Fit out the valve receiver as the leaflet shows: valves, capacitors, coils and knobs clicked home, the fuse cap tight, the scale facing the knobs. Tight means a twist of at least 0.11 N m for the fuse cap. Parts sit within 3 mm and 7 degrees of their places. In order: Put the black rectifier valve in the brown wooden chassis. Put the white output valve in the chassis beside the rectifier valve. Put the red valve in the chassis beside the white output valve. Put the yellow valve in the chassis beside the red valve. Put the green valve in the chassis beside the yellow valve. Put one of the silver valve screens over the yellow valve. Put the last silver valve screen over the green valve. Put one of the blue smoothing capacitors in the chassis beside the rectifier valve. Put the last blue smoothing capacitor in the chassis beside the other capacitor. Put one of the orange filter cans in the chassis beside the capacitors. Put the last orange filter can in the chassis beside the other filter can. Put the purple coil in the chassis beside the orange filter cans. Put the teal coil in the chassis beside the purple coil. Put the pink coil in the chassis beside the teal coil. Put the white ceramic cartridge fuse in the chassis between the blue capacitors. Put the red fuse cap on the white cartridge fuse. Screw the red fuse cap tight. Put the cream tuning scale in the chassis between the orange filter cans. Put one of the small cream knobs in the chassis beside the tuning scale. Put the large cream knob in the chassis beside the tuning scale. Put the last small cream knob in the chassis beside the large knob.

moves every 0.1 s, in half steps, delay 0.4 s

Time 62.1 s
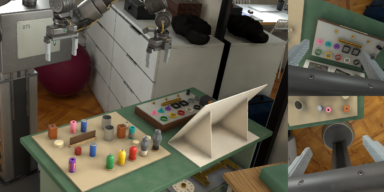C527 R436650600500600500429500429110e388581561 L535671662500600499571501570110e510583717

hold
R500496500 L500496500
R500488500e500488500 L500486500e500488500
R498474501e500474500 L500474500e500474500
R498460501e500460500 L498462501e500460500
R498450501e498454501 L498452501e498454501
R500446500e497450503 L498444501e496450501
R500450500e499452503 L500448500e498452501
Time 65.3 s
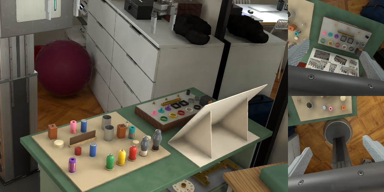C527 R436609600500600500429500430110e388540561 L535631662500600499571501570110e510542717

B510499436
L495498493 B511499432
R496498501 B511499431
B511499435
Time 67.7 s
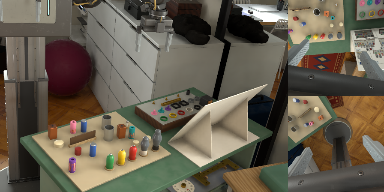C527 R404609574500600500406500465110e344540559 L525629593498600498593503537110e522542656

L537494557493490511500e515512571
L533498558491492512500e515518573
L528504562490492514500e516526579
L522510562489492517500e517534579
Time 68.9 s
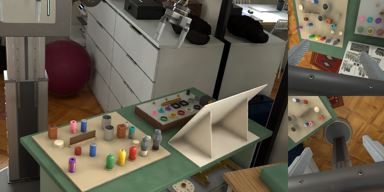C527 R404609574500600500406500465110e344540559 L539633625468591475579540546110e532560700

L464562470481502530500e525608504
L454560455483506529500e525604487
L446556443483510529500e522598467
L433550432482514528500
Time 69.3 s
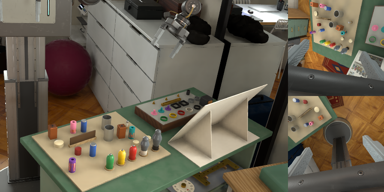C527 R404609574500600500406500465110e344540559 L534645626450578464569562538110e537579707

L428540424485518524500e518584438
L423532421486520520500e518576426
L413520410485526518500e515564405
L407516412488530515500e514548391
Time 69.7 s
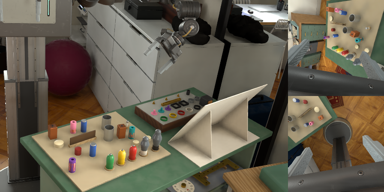C527 R404609574500600500406500465110e344540559 L523656615432561459556579525110e541599702

L414504418491530510500e508524391
L415498422491530505500e500508392
L419494427491530499500e497496389
L424494429496528495500e491480384
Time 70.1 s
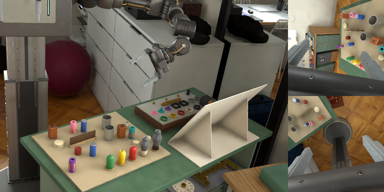C527 R404609574500600500406500465110e344540559 L507661599419548467548587508110e544612684

L431498425502522489500e485468380
L443506418508514482500e478458378
L460514419507510472500e472446385
L492516435499512460500e469432407
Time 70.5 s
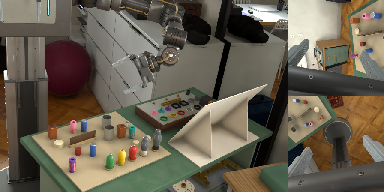C527 R404609574500600500406500465110e344540559 L490660584413546483548588494110e544612660

L529514462484518450500e473424442
L563508492475528443500e487426475
L583502513474534444500
L589496524476538445500
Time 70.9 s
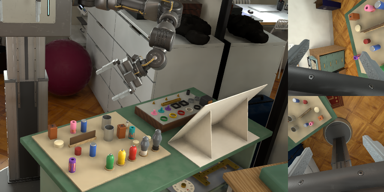C527 R404609574500600500406500465110e344540559 L482663568422562493562578491110e538601638

L588490526482538449500
L583486526488538453500
L577482526492536458500
L573478527495534462500
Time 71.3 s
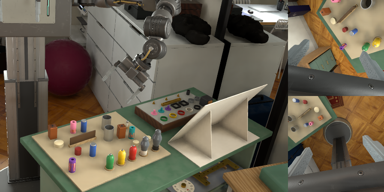C527 R404609574500600500406500465110e344540559 L497664568449586494581545464110e536587635

L568476529499530466500
L561476527500528470500
L551478524501524474500
L543482519503520478500
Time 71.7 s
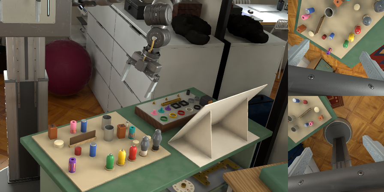C527 R404609574500600500406500465110e344540559 L513660573476597496579517441110e534578637

L535484515503514484500
L525486510502510489500
L515490507501508491500
L506496506
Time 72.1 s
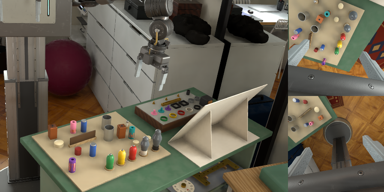C527 R404609574500600500406500465110e344540559 L524656578494600499569503428110e533572639

hold
L500500500
hold
hold
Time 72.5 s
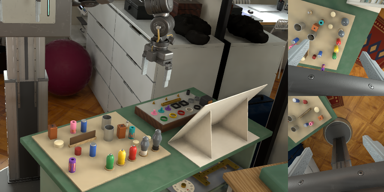C527 R404609574500600500406500465110e344540559 L528654580500600500565500424110e533571639

hold
hold
L502510499
L506524500
L513546500502500499500
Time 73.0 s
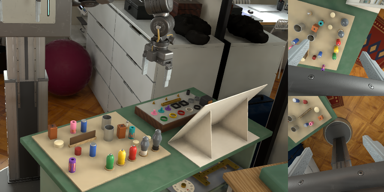C527 R404609574500600500406500465110e344540559 L528654579500600500565500424110e533571639

L518566498502500499460
L522586496500500500460
L526598495500500500460
L527606497500498500460
L527606497500500500464
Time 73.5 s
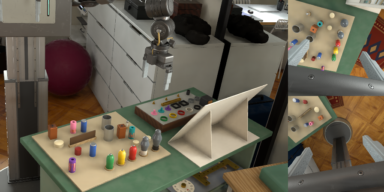C527 R404609574500600500406500465110e344540559 L530660579500600500565500424110e534575637

L523600498
L521594499497500499500
L515580499
L510564499
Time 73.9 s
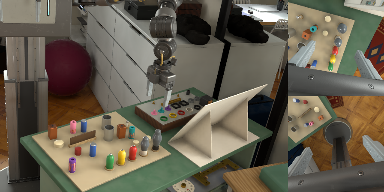C527 R404609574500600500406500465110e344540559 L535680578500600501565501424071e535588633

L504542499
L500524500
L498510501
hold
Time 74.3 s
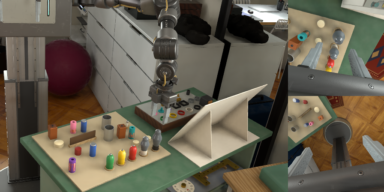C527 R404609574500600500406500465110e344540559 L539698578500600500565500424057e535598631

hold
L500500500
hold
L502504499
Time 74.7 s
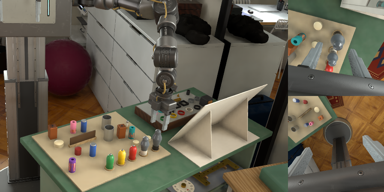C527 R404609574500600500406500465110e344540559 L539703578500600500565500424057e534601630

L501512497
L502524495
L502534493
L502544493
L501554497
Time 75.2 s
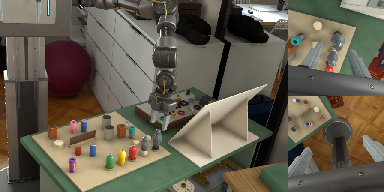C527 R404609574500600500406500465110e344540559 L539704577500600500565500424057e534601630

L500554500
L500548500
L500536500
L500524500
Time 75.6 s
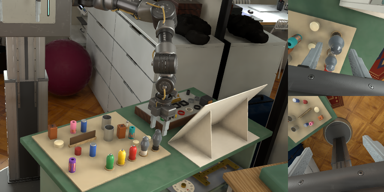C527 R404609574500600500406500465110e344540559 L540711576500600500565500424057e532607627

L498512501
hold
hold
hold
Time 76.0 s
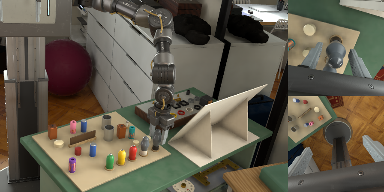C527 R404609574500600500406500465110e344540559 L540721576500600500565500424057e530613625

L500498500500500500460
L500500500500500500460
L500500500500500500460
L500500500500500500460
L500500500500500500490
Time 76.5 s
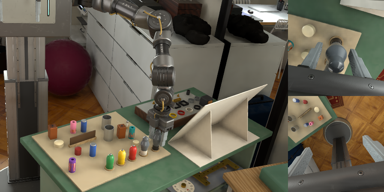C527 R404609574500600500406500465110e344540559 L540722576500600500565500424057e530614625

L500500500500500500490
L500496500500500500490
L500488500
L499474498
L497460499
L498442501
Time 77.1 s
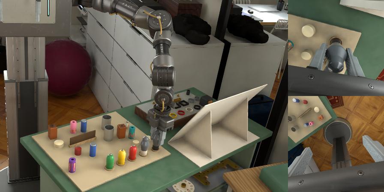C527 R404609574500600500406500465110e344540559 L540722576500600500565500424039e530614625

L500424500e511444513
L501414502
L499414503
L498422501
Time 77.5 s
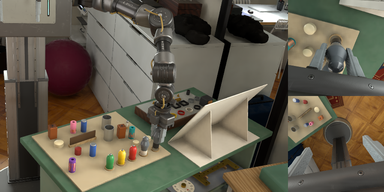C527 R404609574500600500406500465110e344540559 L539716576500600500565500424039e532608627

L499434498
L500450500
L500468500
L500482500
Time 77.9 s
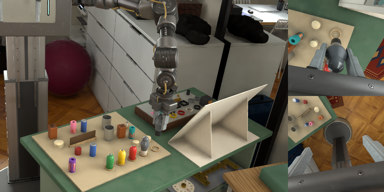C527 R404609574500600500406500465110e344540559 L540699576500600500565500424039e534597630

hold
hold
hold
L503494508
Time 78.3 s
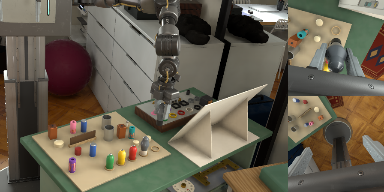C527 R404609574500600500406500465110e344540559 L540690576500600500565500424039e535593632

L509486518
L523484541
L537488561
L548494583
L554496593e526492584
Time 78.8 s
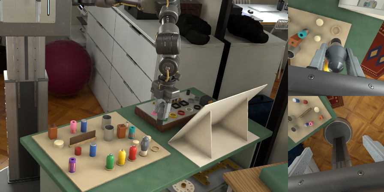C527 R404609574500600500406500465110e344540559 L540689577500600500565500424039e536592633

L556498597e525506587
L556498597e521516590
L558500598
L558504598
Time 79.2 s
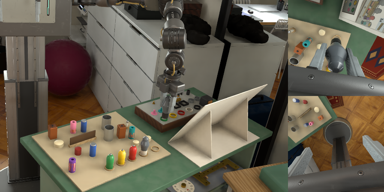C527 R404609574500600500406500465110e344540559 L548687590500600500565500424039e541591648

L558502596
L558504596
L556506599
L556508597
